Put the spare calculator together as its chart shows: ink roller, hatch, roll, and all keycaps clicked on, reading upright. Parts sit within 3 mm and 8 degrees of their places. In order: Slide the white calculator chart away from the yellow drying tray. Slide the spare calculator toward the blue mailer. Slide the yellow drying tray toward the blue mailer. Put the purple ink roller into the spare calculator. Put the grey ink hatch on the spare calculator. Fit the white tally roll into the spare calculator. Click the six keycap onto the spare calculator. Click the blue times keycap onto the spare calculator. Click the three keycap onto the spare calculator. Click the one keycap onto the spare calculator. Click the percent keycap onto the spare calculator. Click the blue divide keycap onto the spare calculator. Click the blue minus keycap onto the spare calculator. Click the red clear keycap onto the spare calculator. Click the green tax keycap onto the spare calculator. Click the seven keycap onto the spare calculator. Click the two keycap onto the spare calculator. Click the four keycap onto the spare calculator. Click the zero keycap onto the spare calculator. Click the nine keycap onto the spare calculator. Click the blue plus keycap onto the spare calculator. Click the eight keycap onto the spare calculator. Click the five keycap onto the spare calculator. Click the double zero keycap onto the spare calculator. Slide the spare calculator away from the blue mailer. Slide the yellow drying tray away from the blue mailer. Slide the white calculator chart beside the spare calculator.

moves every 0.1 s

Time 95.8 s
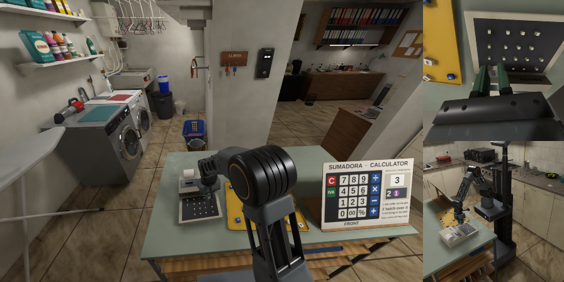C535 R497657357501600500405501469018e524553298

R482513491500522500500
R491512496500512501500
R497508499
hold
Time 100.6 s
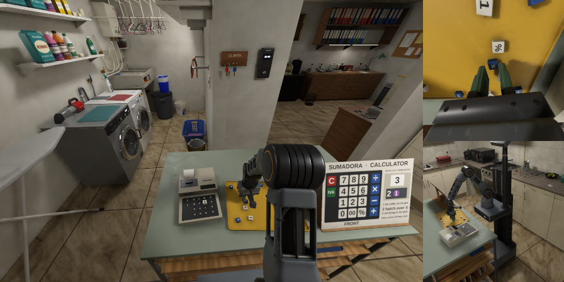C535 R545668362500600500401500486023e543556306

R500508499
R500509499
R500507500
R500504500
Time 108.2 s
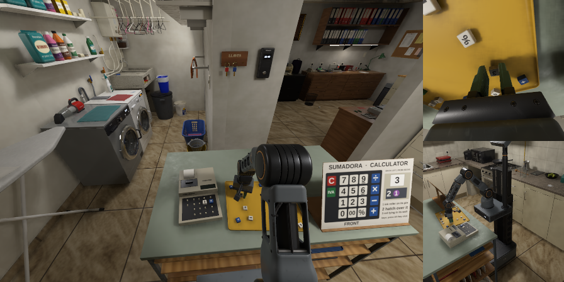C535 R540670369500600500403500526023e540560310

R500507500
R500504499
hold
hold
R500500500500500500477
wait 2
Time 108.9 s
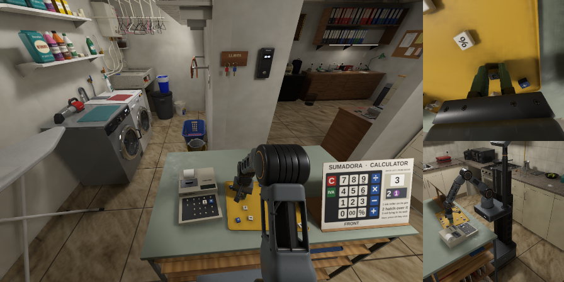C535 R540672369500600500403500526023e540561311

hold
hold
hold
R500499500
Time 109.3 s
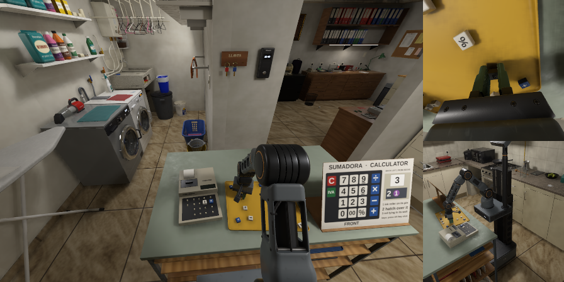C535 R540672369500600500403500526018e540561311

R500495500
R499490500
R490481495500497500500
R478473490500494500500
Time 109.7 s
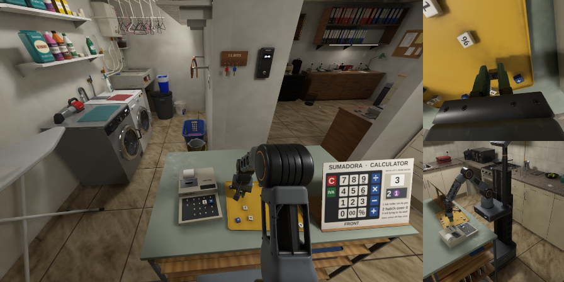C535 R537666367500600500403500523018e540558308

R460473481500490499500
R444479474500486500500
R436487470500484500500
R436493470500484500500
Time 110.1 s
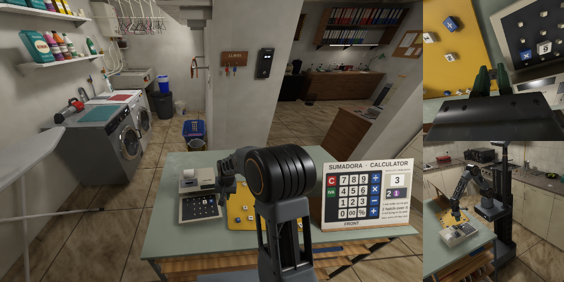C535 R517658358501600501400501506018e531551297

R442500472499485501500
R450505476499487501500
R465509484499491501500
R480510491500495501500
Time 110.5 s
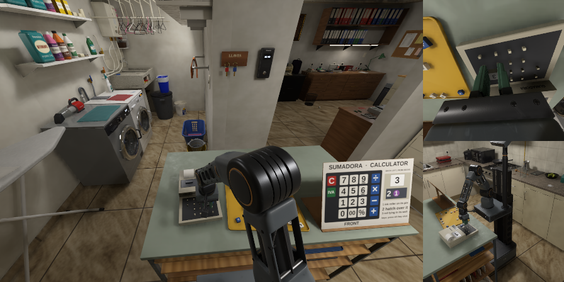C535 R495660348500600500401500486018e524551294

R492506497500498501500
hold
hold
R500501500
hold
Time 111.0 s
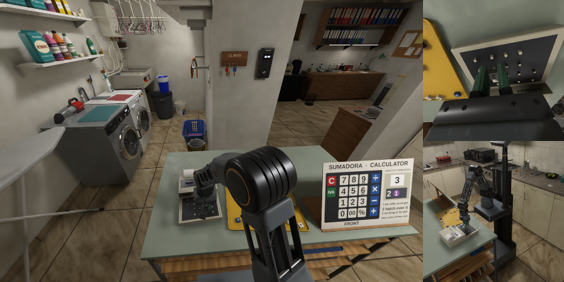C535 R494661347500600500401500485018e522552294

hold
hold
R500503499
R500507499501500500500
R500509499
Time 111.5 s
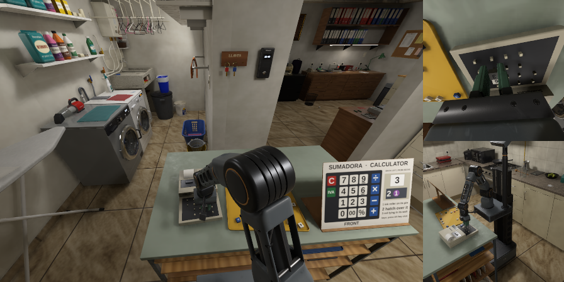C535 R494663347500600501401500485018e522552295

R500509500
R500509500
R500509500
R500509500
